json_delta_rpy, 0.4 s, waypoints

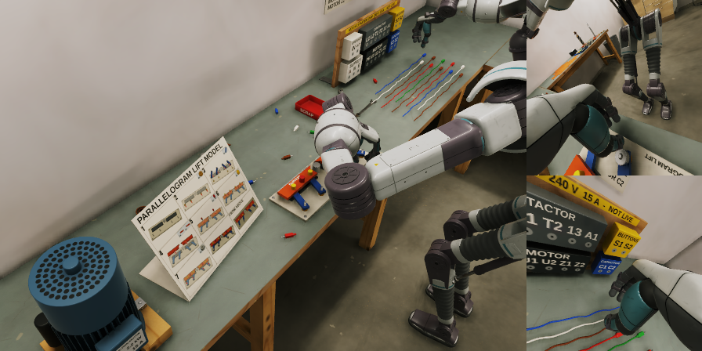R 662 -740 154, 0 0 -100, 77 -63 0, 38, tips 21 28 154, 34 87 154, 9 87 154. L 479 167 65, 0 0 -100, 67 74 0, 28, tips 25 -36 153, 34 -84 155, 9 -84 154. Base. Camera -4 1363 1085, 47 -58 -67, -78 -63 0

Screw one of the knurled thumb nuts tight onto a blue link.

{"right": {"position": {"x": 0.4, "y": -0.5, "z": -0.8}, "thumb": {"thumb_x": 0.2, "thumb_y": 0.0, "thumb_z": 0.1}, "index": {"index_x": -0.1, "index_y": -0.2, "index_z": 0.0}, "middle": {"middle_x": -0.4, "middle_y": 0.6, "middle_z": 0.4}}, "left": {"position": {"x": 35.6, "y": 28.1, "z": 5.0}, "rotation": {"roll": 0.2, "pitch": 0.0, "yaw": 24.2}, "grip": 0.26, "thumb": {"thumb_x": -2.7, "thumb_y": 3.6, "thumb_z": 1.0}, "index": {"index_x": 0.0, "index_y": -0.1, "index_z": 0.0}, "middle": {"middle_x": 0.0, "middle_y": -0.4, "middle_z": 0.0}}, "base": {"forward": 0.3, "left": 0.0, "turn_left": 0.0}}
